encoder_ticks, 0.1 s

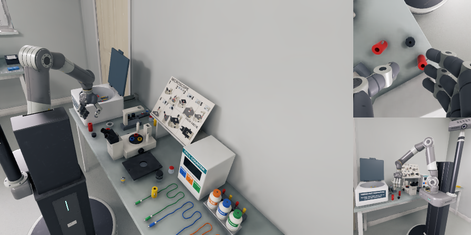R joints 42 6 -7 124 -15 59 -119, 324 -309 970, 0 0 -100, 59 80 0, 43, tips 0 -35 175, 30 32 178, 0 32 178, -30 32 178. Torso joints 700. Base. Camera -955 36 1844, 62 -55 -56, -60 -79 12
2530,2113,1965,3458,1877,2716,690,43,0,-35,175,30,32,178,0,32,178,-30,32,178,700,0,0,2048

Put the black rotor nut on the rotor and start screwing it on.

2541,2122,1957,3525,1906,2629,691,46,0,-36,176,30,33,178,0,33,178,-30,33,178,700,0,0,2048
